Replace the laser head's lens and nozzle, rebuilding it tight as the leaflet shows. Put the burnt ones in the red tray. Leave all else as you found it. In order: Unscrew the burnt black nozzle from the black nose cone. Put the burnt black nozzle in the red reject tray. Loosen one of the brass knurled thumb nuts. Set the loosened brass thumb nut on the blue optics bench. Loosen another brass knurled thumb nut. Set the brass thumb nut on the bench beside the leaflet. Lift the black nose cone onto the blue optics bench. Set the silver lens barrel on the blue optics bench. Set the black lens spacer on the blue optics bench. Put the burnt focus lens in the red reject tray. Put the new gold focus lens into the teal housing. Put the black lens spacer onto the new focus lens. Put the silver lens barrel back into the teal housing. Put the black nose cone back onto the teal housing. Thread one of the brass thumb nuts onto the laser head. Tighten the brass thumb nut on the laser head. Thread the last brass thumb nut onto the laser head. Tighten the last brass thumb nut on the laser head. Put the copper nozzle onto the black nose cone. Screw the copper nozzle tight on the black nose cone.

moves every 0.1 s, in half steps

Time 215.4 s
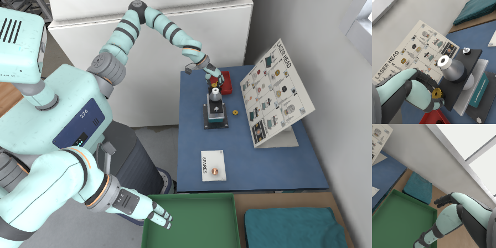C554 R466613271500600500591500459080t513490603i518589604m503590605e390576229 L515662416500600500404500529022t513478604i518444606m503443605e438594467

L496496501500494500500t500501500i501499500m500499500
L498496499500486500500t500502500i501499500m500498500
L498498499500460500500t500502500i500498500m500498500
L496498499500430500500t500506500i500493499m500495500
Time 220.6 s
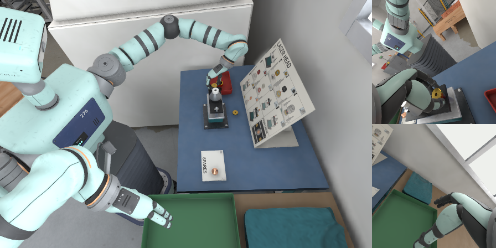C554 R466613272500600500591500459080t513490603i518589604m503590605e390576229 L515662417500600499596500529020t513478604i519446605m503445604e472601443

L497496497502602499500
L497496497502602499500
L497496497502602501500
L497496497502602501500
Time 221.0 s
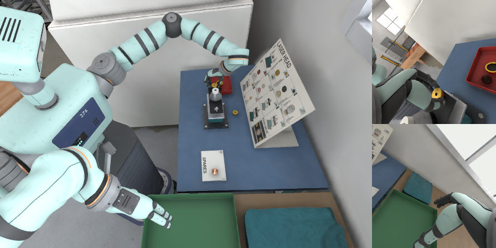C554 R466613271500600500591500459080t513490603i518589604m503590605e390576229 L516662417500600499589500454020t514478604i519446605m503445604e475596437

L497496497502602501500
L495496497502602501500
L495496497502602499500
L494496498500604500500t499480493m501505498
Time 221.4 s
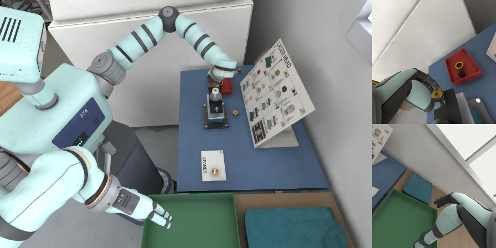C554 R466613271500600500591500459080t513490603i518589604m503590605e390576229 L516662417500600500532500405020t515478604i519445605m503445604e472590440

L494496498500602500500
L494496498500602500500
L494496498500602500500
L494496498500602500500
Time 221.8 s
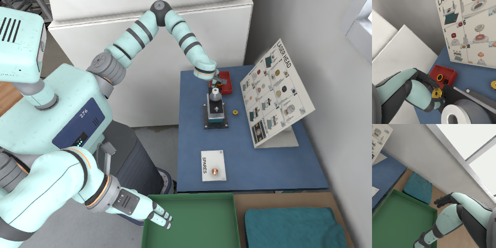C554 R466613271500600500591500459080t513490603i518589604m503590605e390576229 L516662416500600501457501410020t515477604i519445605m503445605e463589449

L496496501500602500500
L496496501498600499500
L496496499498592499500
L496496499498580499500t495481494i498515495
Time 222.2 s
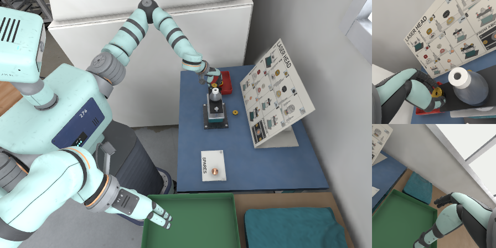C554 R466613271500600500591500459080t513490603i518589604m503590605e390576229 L516662417500600501408500462020t517477604i519444605m503445604e449591461

L496496499498566499500e454512527
L496496499498556499500
L496496499498546499500
L496496499498534499500t493482494m501504499
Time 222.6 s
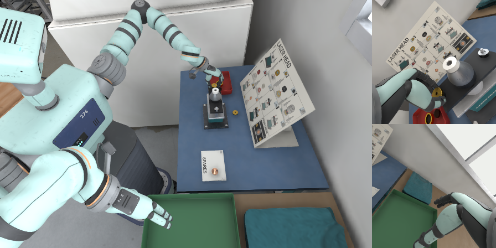C554 R466613271500600500591500459080t513490603i518589604m503590605e390576229 L516662417500600501400500503020t517477604i517444605m503446604e441593465

L496494499499520498500
hold
L496496499t491482494
hold
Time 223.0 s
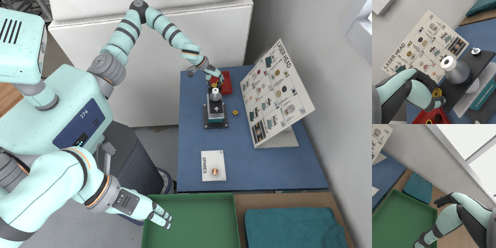C554 R466613271500600500591500459080t513490603i518589604m503590605e390576229 L516662416501600500401501511020t517477604i517444605m504445605e439593466

Lt494486496i500511497m500504499
Lt498495499i500504499m500502500
L495496503499500502500t501500500i500499500m500499500
Lt500501500i500499500
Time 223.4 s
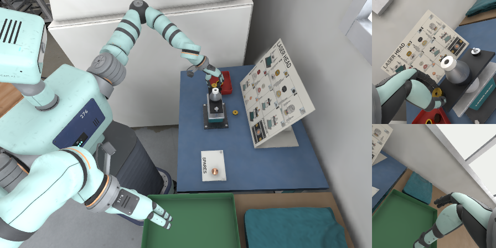C554 R466613271500600500591500459080t513490603i518589604m503590605e390576229 L515662416500600500401500512023t518478604i517442606m503443605e439593466

L496496501500498500500t500502500i500499500m500498500
Lt499503500i500499500m500498500
L498492499t499506500i499495500m500495500
L499476498500498500500t497511500i500489499m500489499
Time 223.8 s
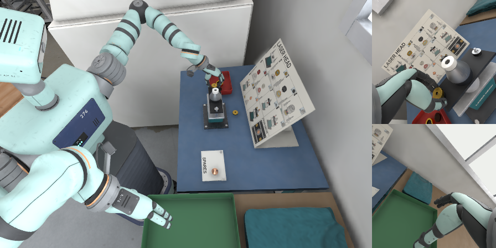C554 R466613271500600500591500459080t513490603i518589604m503590605e390576229 L515661417500600501401500510031t517482604i517438606m503439605e439593466

L501456496500490500500t497513500i500486499m500487500
L516442488500464500500t497510500i501491500
L535436476500438500500
L555450465501416498500
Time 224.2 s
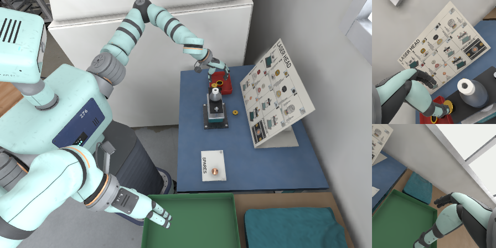C554 R466613272500600500591500459080t513490603i518589604m503590605e390576229 L521649413499600500403499477054t514493604i518427605m503428605e445591463

L564474459501406498500t499501500e618472411
L558514461502414499500
L543548470502424499500
L530576479502432499500
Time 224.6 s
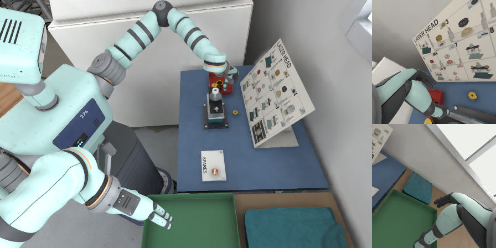C554 R466613271500600500591500459080t513490603i518589604m503590605e390576229 L533655406499600500435499424054t513494604i518427606m503428605e467588444

L525592484501438498500
L522598485501442498500
L522598485502444499500
L520590487501448498500
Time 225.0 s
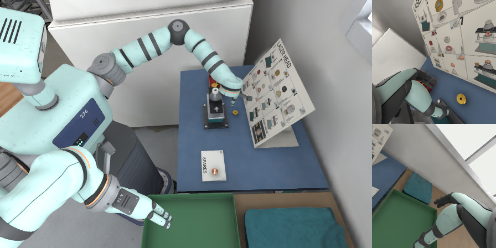C554 R466613271500600500591500459080t513490603i518589604m503590605e390576229 L538677403499600500474500404054t513494604i518427606m503428605e481598427

L517578490501454496500
L510554492501466496500
L503534495501478498500
L501520498501488498500
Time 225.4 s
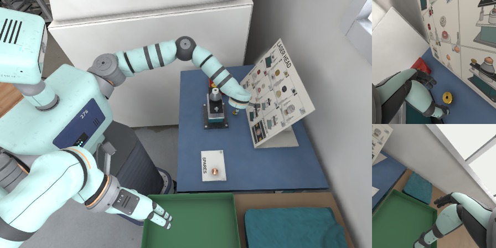C554 R466613271500600500591500459080t513490603i518589604m503590605e390576229 L541688401500600500497500400054t513494604i518427606m503428605e486609417

L501510498501494498500
L501504498500496500500
L498500499
hold
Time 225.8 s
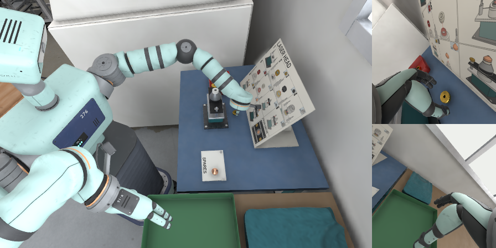C554 R466613271500600500591500459080t513490603i518589604m503590605e390576229 L541690401500600500499500400054t513494604i518427606m503428605e486611415

hold
hold
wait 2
L500496500
hold
